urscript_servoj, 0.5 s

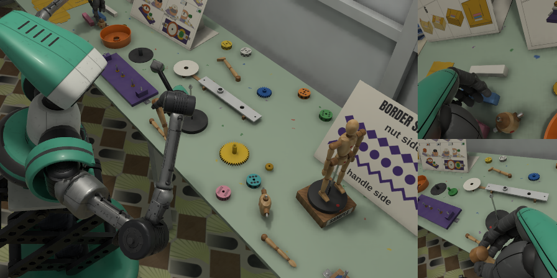R joints 100 60 -36 112 127 -89 50, 394 -121 316, -51 52 -69, 81 56 -18, 12, tips 15 31 125, 21 61 126, 4 56 125, -12 52 122, -27 54 109. L joints 114 110 -85 71 68 -66 28, 319 822 73, 0 -1 -100, -41 -91 1, 64, tips 15 -7 124, 21 -86 126, 4 -86 126, -12 -87 122, -27 -89 109. Torso joints 106. Base. Camera 255 -995 1126, 21 64 -74, 95 -31 0
servoj([1.7454, 1.0429, -0.6214, 1.9538, 2.2111, -1.5537, 0.8715]) # right
rq_move(224) # right
set_thumb([0.015, 0.031, 0.125]) # right
set_index([0.021, 0.061, 0.126]) # right
set_middle([0.004, 0.056, 0.125]) # right
set_ring([-0.012, 0.052, 0.122]) # right
set_little([-0.027, 0.054, 0.109]) # right
servoj([1.9937, 1.9167, -1.4772, 1.2360, 1.1942, -1.1606, 0.4935]) # left
rq_move(86) # left
set_thumb([0.015, -0.007, 0.124]) # left
set_index([0.021, -0.086, 0.126]) # left
set_middle([0.004, -0.086, 0.126]) # left
set_ring([-0.012, -0.087, 0.122]) # left
set_little([-0.027, -0.089, 0.109]) # left
set_torso([0.106])
set_base([0.000, 0.000, 0.0000])

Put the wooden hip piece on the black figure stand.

rq_move(254) # right
set_thumb([0.015, 0.053, 0.118]) # right
set_index([0.020, 0.046, 0.120]) # right
set_middle([0.004, 0.051, 0.123]) # right
set_ring([-0.012, 0.050, 0.120]) # right
set_little([-0.027, 0.055, 0.109]) # right
servoj([1.9644, 1.9293, -1.5793, 1.2589, 1.2017, -1.0523, 0.5618]) # left
rq_move(132) # left
set_thumb([0.015, -0.016, 0.124]) # left
set_index([0.021, -0.077, 0.126]) # left
set_middle([0.004, -0.078, 0.126]) # left
set_ring([-0.012, -0.076, 0.122]) # left
set_little([-0.027, -0.079, 0.109]) # left
set_base([0.000, 0.000, -0.0002])
